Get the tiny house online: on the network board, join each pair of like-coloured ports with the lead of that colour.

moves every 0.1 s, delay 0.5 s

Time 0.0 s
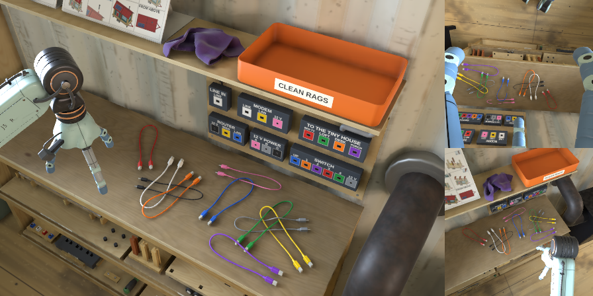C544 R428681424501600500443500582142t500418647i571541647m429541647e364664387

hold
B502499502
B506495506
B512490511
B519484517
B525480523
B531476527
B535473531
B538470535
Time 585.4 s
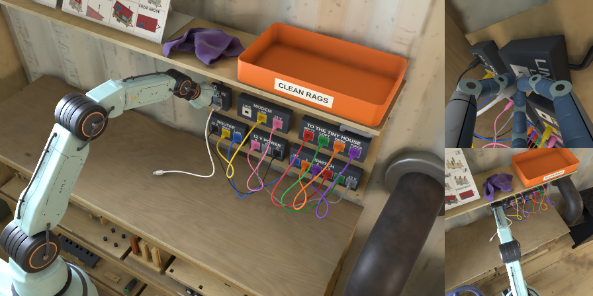C544 R497749569546571553587452490007t500485646i505503641m489508646e414686472

R501500500t500508496i498499499
R500500498i497499498m509492495
R499500498499499500500
R499500499498498500500t500507497i500499500m506492496
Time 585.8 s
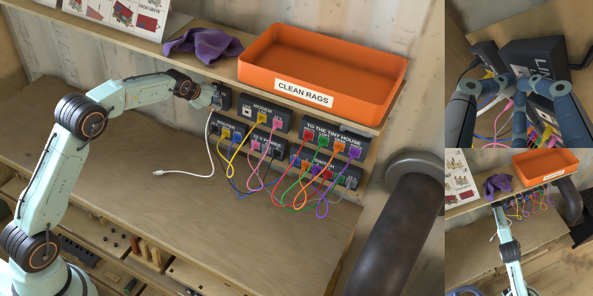C544 R497749569546571554587451490007t500485646i505503641m489508646e414686472

R499500500498498500500t500505497i502501501m504493497
R500500501
R501501502
R501501502t500505498
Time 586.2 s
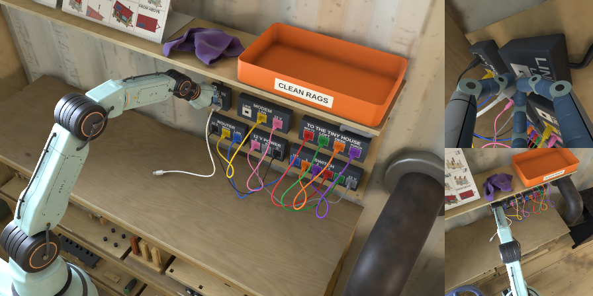C544 R497749569546571554587451490006t500485645i504503641m489509646e413685471

R501500502
hold
R501500502t500506497i499500500
R502500502t500508497i498499499m506493496
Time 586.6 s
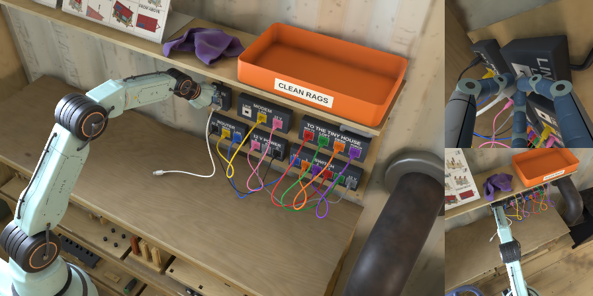C544 R497749569545572553587451493008t500485645i505503641m489508646e414686471

R502500503t500509496m508493495
R502500503i498498499m509493495
R502500503
R502500504i500499500
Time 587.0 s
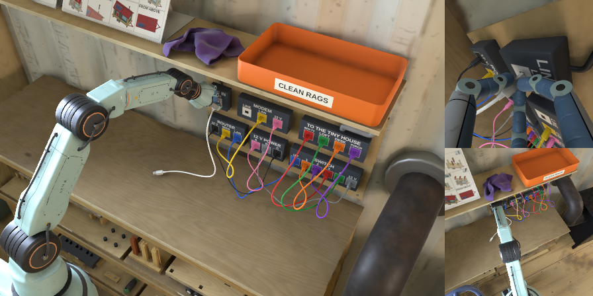C544 R497750569545572553587451493008t500484646i505503641m488508646e414686472

Rt500510495
R503500503
hold
hold
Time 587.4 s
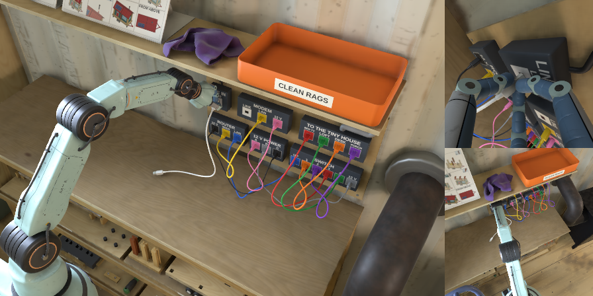C544 R497750570545572553587451493006t500484646i503502640m488507646e414687472

R504500504499497500500t500511495m511494494
R505501506498495500500i501499500m512494494
R506501507499496500500t500512494
R505502507m511492494
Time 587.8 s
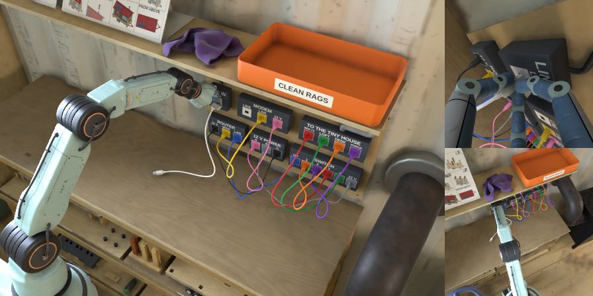C544 R497749570545572553587451493006t500484646i502501640m488506646e414687473

R504502507i506503504m510490494
Ri507504505m507489494
R504503505i509505506m507488494
hold
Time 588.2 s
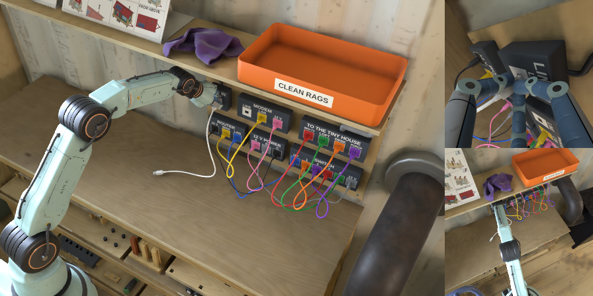C544 R498749571542573554587451497004t500485645i500499638m489508646e415688473

hold
Ri510506507m507487494
hold
hold
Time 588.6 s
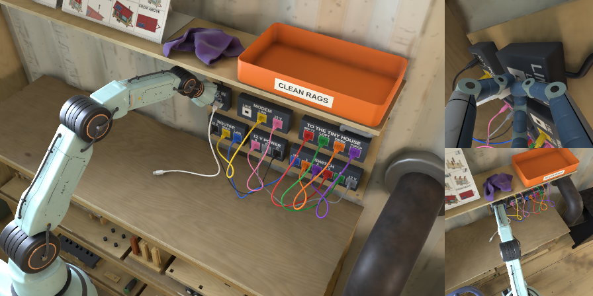C544 R498749571542573554587451498004t500485645i497497636m491508645e416688473

Ri511507507m507486492
hold
Rt499511494i512508508
hold
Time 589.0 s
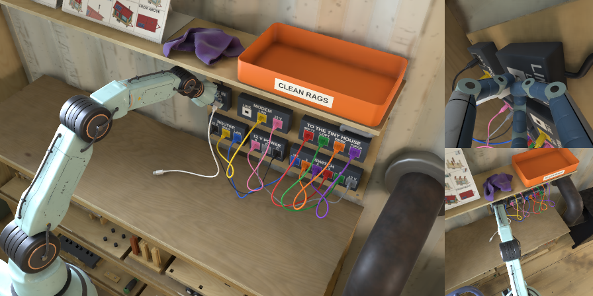C544 R498749571542573554587451498004t500485645i497497636m491507645e416688473

Rt499511494i513509508m506486493
R503503504t499511495i514509509
R502503502
R500504500t499511495i515510509m506487493
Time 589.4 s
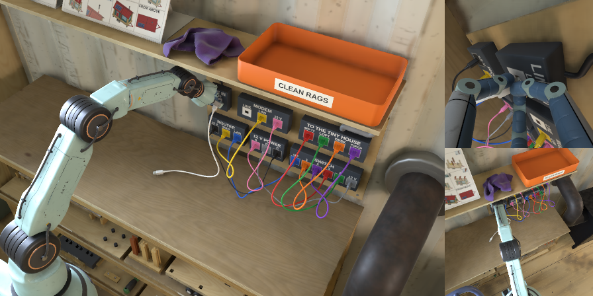C544 R498749571542573554587451498004t500485645i497497636m490507645e416688473

R499505497
R497506494
R494508489t499511494i508505505m509488493
R490510484t499511494i502501501m509489493
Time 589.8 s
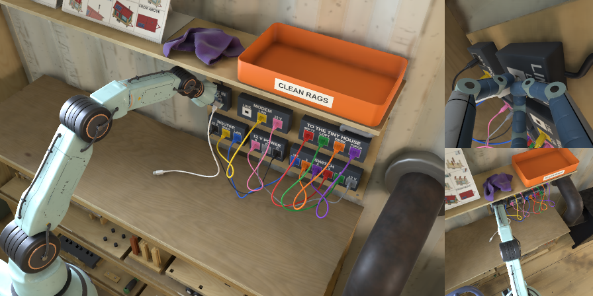C544 R498749571542573555587451498004t500485645i498497637m490507645e416688473

R488510479t500504499i494497497m508497496
R491508483t500499501i498499499m504499498
R496504493t500498502i501501501
R499501499t500499501m502498499
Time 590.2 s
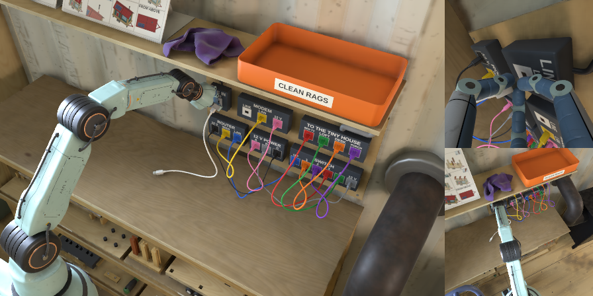C544 R497751569542573554587451498007t500487644i508505643m489505645e415686472

Rt500501500i500500501m503498499
Rt500498502i503502503m497502503
Rt500501502i500500502m498501503
Ri500500502
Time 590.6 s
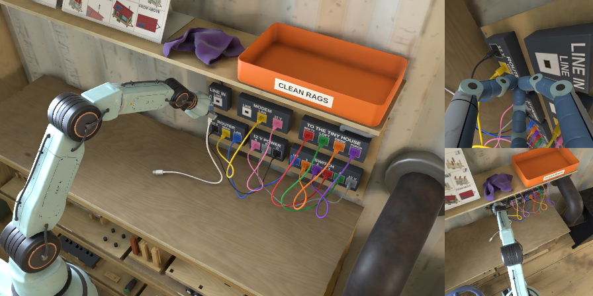C544 R492754562542573554587451498004t500489644i507504643m491506645e411682467

Rt500501499i498498499m502499499
Rt500501500i499500500m501500500
Rt500503499i496498498m504498498
Rt500507497i492495495m508495495
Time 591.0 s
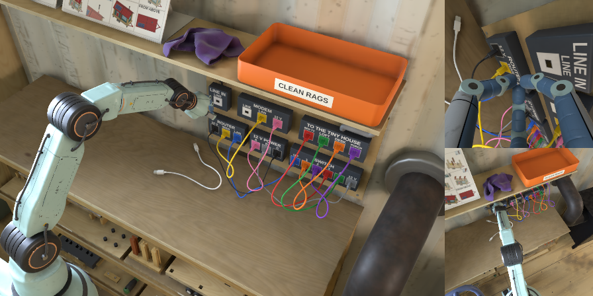C544 R492754562542573554587451498006t500488645i509506645m492505645e411681467

Rt500507497i491495495m509495495
Rt500500499i499499498m502499498
Rt500491501i508505501m492505501
Rt500486502i513508502m487508502
hold
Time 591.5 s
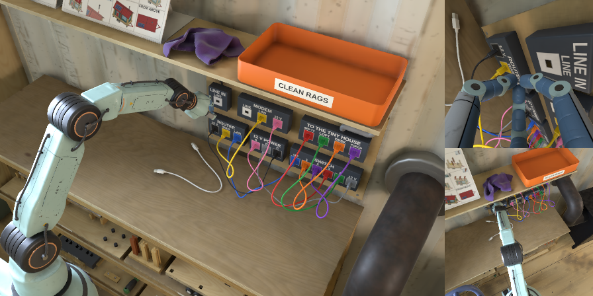C544 R492755562542573554587451498003t500490646i508505646m492505646e411682467

hold
Rt500498500
hold
hold
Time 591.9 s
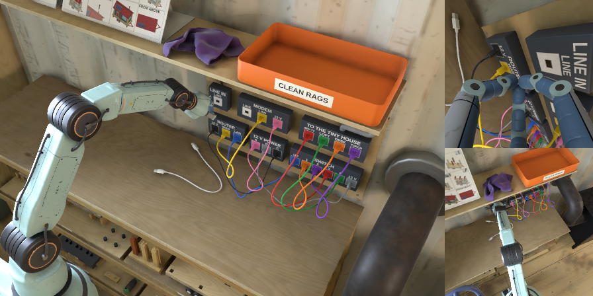C544 R492755562542573554587451498007t500487645i510505645m491505645e411682467

R498500497
R496498494
R493491491
R488486487
R480485481498499500500
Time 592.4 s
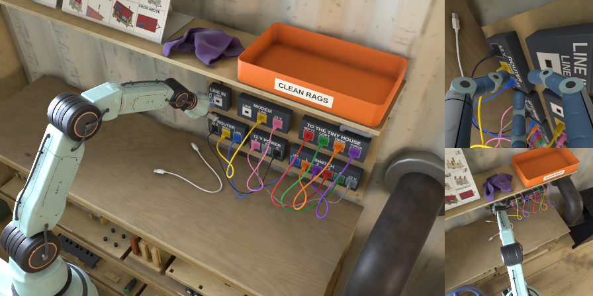C544 R492755562542573554587451498028t500478647i519511647m481511647e411682467

R474491478495495501500
R473505481490489503500
R476518486486483505500
R482524493485480506500
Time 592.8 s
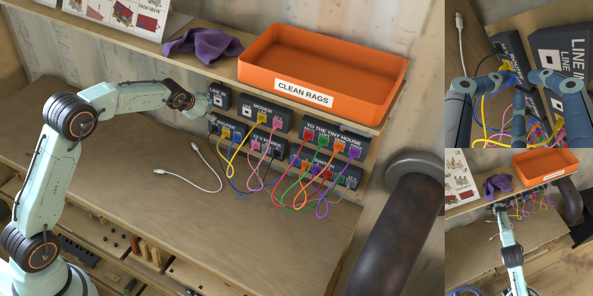C544 R490752559542573554587451498028t500478647i519511647m481511647e409679465

R486525496486479507500
R488524497488478508500
R489523497490477508500
R490523498492476509500
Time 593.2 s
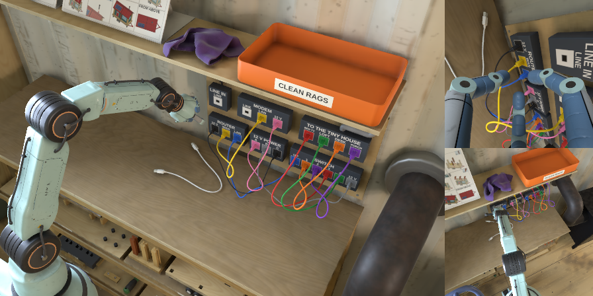C544 R479752550534579550588454513028t500478647i519511647m481511647e403674458

R491523499494476509500
R492522499496476510500
R493522499498476510500
R493522499500477510500
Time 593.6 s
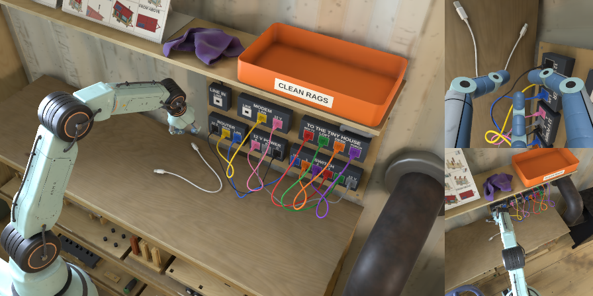C544 R472762548511591541581468549028t500478647i519511647m481511647e408677462

R493522499502477511500
R493522500504477512500
R493522500505477512500
R493523500507478512500
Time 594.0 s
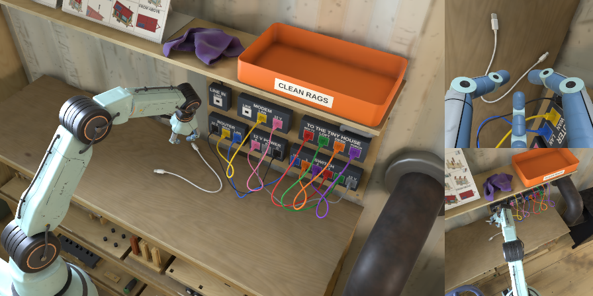C544 R467772547485594532561484577028t500478647i519511647m481511647e417686469

R492524500508479512500
R492525500509479512500
R491526501511480512500
R490529501512481512500
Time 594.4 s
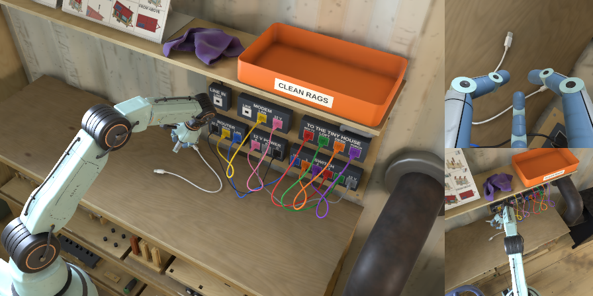C544 R464782546460588525533489594028t500478647i519511647m481511647e427698475

R489530501510484511500
R488529501506490507500
R489522501503496503500
R494511500
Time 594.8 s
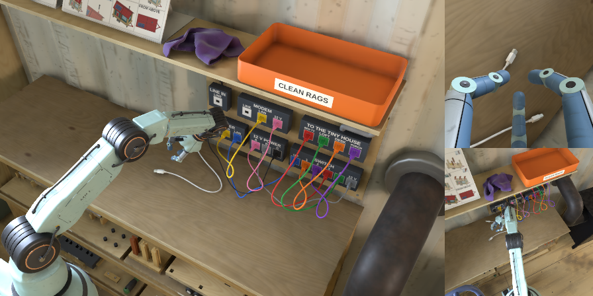C544 R459792546438576518504480598028t500478647i519511647m481511647e436714480

hold
R500501500
hold
R498502502500499501500t500497500i502501500m498501500
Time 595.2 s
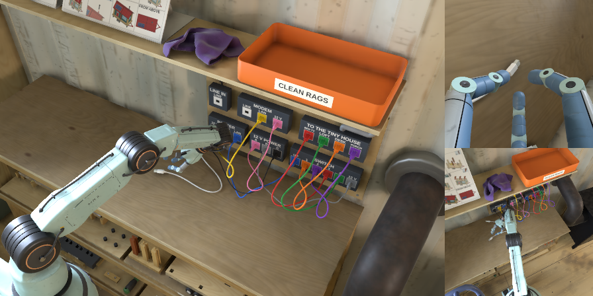C544 R454804547425565513488468594028t500478647i519511647m481511647e441731485

R492510506501497505500
R486517509501495507500t500498500
R484517507
R485513503
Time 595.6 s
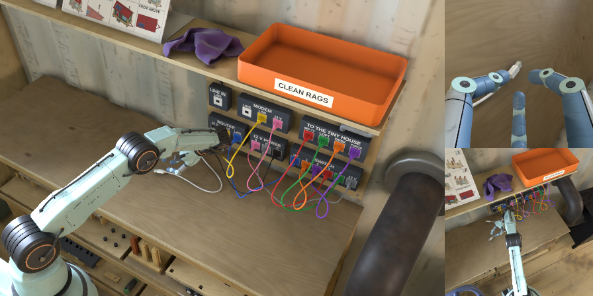C544 R453806547425565513488467594028t500478647i519511647m481511647e441732485

R489511501
R494510500
R496510500500500501500
R497508500
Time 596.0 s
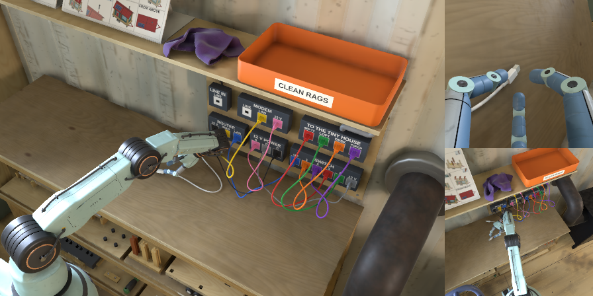C544 R449811549420559509485465593033t500475647i521512647m479512647e441740488

hold
hold
R500501500
Rm498500501
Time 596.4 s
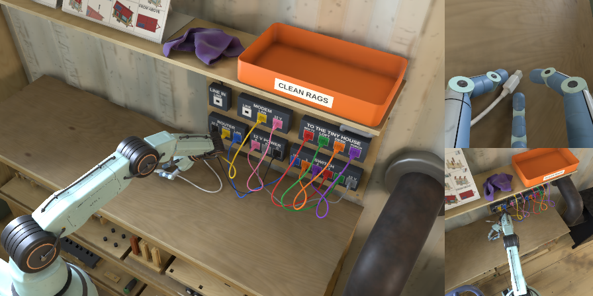C544 R445816550420559510485465593033t500475647i521512647m479512647e440740489

Rm497500501
hold
Rt500506500i495497500m503496501
R499502501t500512500i490494500m509493501
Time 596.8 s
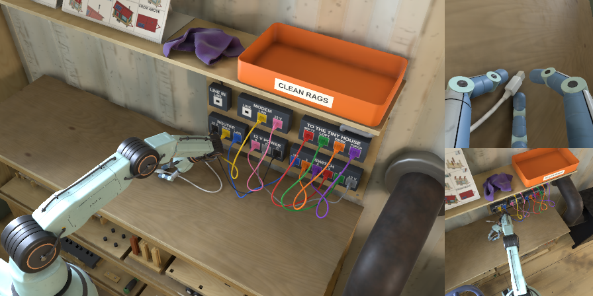C544 R444817550420559510485465593032t500475647i521512647m480513646e440741489

R499503501t500512500i489494500m509493500
R499503501t500502499i497498499m502497499
R500502501t500504497i495497497m505495496
R500503501t500507496i493496495m507493494
R500503500t500508496i492496495m508493495
Ri494496496m508492495
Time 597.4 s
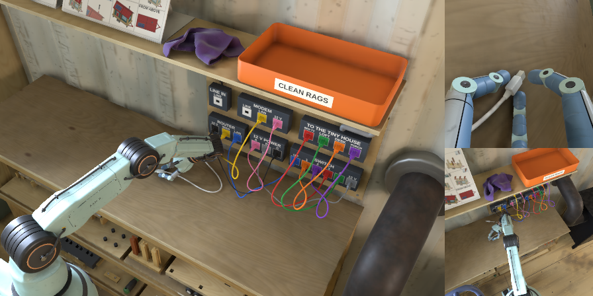C544 R444817550420559510485465593023t500481647i518510647m484511647e440741490

R500502501t500507497i496498498
Ri498498499m506490495
Ri498499499
R500499501
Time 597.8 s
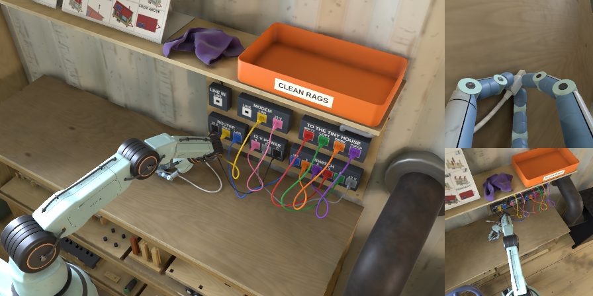C544 R444818550419559509485465593011t500485646i510506644m489509646e440743490

R500497501m505489496
R500497501
Rt500505497i501501501m501492498
Rt500506497
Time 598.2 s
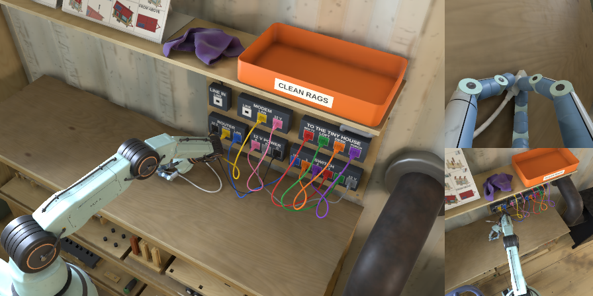C544 R444819550419559509485465593007t500486645i506503642m490510645e440743490

Rm501492498
Rt500504498i504502502m499495499
R501495499t500505498i502501501m501494499
R502486498m502494498
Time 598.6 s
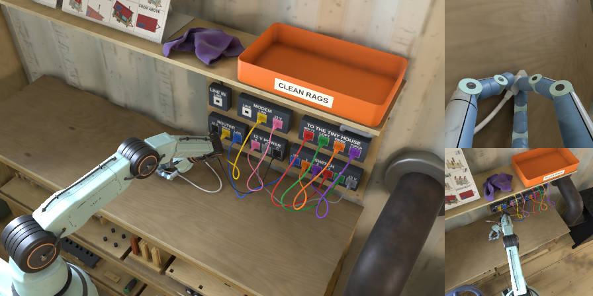C544 R444818550420559509485465593007t500485646i505503642m490509645e440742490

R502475496500502501500t500506498i499500500m504493498
R500464493500504502500
R499455490501507504500
R498450487503511506500
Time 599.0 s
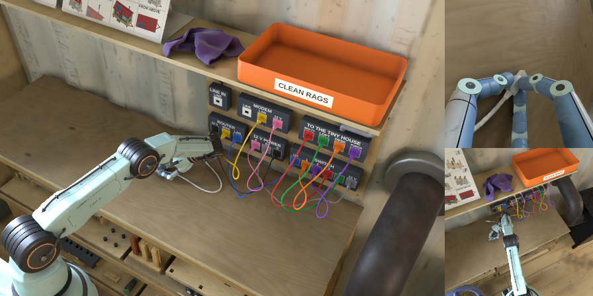C544 R444818550420559509485465593009t500484646i507504643m488508646e440742490

R496448484503515508500
R495447483503517509500i499499499m504493496
R495448482504518509500t500508496i497498498m506492495
R494450481504519508500t500509496i496497498m508491495
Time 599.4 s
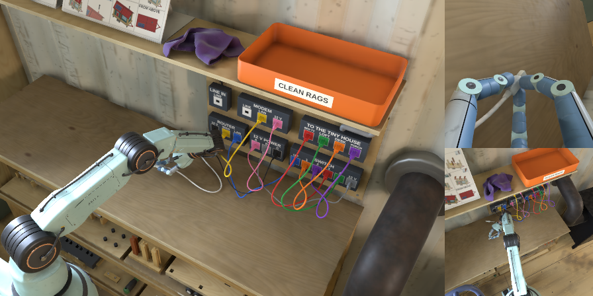C544 R444807548419558512489465593010t500484646i508505644m487508646e439732487

R492451481504520508500t500511495i495497497m509490494
R490450479505520507500t500509496i498499499m506491496
R490450477505520506500
R489452476505519504500
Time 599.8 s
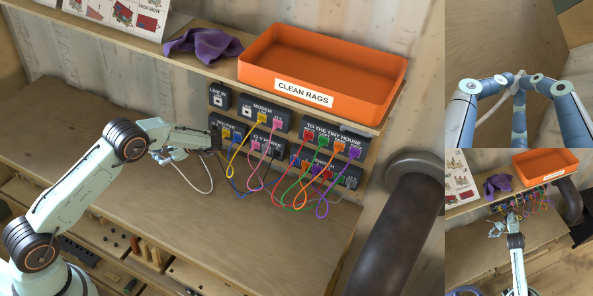C544 R443785542418548532513461591010t500484646i507505643m488508646e436709477

R489455476505518503500
R489462477504514501500
R489470479503511500500
R490478481502508500500
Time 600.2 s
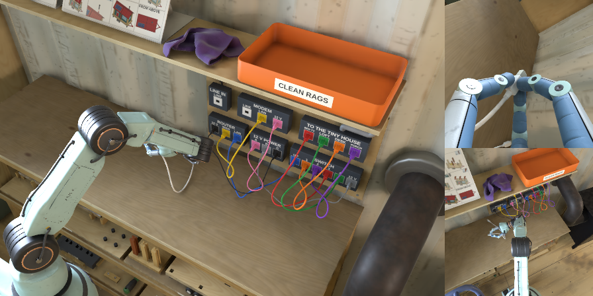C544 R439762535428536559544457579007t500485646i505503642m489508646e426687462

R493486486501504500500
R497494493501501500500
Rm505490496
hold
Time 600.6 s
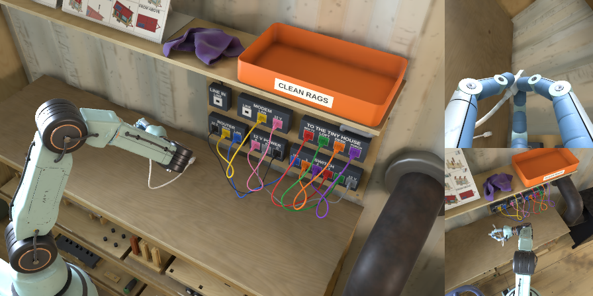C544 R435742524446528579565454561007t500485646i505503642m489508646e408671447

hold
hold
B500503500
B500510500
